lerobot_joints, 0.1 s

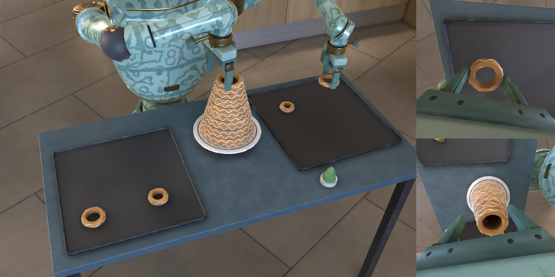R joints 117 -2 -80 82 -121 127 122, 444 78 275, -2 0 -100, -99 -17 2, 95. L joints 91 106 -90 110 117 -93 -68, 331 558 83, 0 0 -100, 99 -17 1, 74. Torso joints 224. Base. Camera 1516 -326 1084, -69 24 -68, 32 95 0
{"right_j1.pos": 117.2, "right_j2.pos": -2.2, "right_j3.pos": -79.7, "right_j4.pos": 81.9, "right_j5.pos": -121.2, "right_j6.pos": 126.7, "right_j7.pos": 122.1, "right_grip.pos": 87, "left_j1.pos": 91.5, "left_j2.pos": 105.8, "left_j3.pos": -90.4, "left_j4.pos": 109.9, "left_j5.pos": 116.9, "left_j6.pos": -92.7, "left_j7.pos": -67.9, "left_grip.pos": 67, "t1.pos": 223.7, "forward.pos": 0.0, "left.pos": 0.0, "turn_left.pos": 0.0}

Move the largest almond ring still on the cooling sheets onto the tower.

{"right_j1.pos": 115.2, "right_j2.pos": 6.5, "right_j3.pos": -80.3, "right_j4.pos": 87.3, "right_j5.pos": -122.4, "right_j6.pos": 127.0, "right_j7.pos": 118.2, "right_grip.pos": 82, "left_j1.pos": 93.3, "left_j2.pos": 105.2, "left_j3.pos": -83.6, "left_j4.pos": 115.3, "left_j5.pos": 123.9, "left_j6.pos": -103.8, "left_j7.pos": -57.1, "left_grip.pos": 61, "t1.pos": 223.9, "forward.pos": 0.0, "left.pos": 0.0, "turn_left.pos": 0.0}
